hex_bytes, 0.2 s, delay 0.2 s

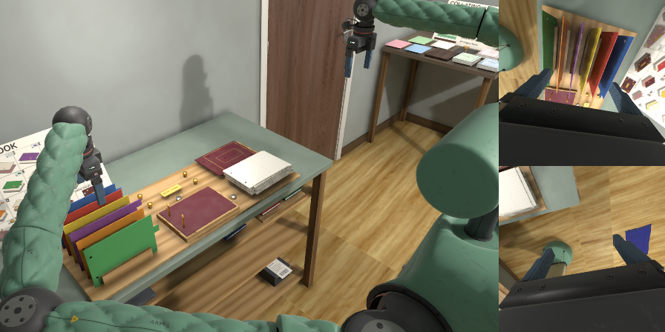R 379 524 1375, 0 100 0, 72 0 70, 110. L -437 674 880, -3 100 5, -70 -6 72, 110. Base. Camera 1733, 0 56 83, 100 1 0

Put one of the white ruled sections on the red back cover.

8008008008008008000008127ED8088268047FD000800800800
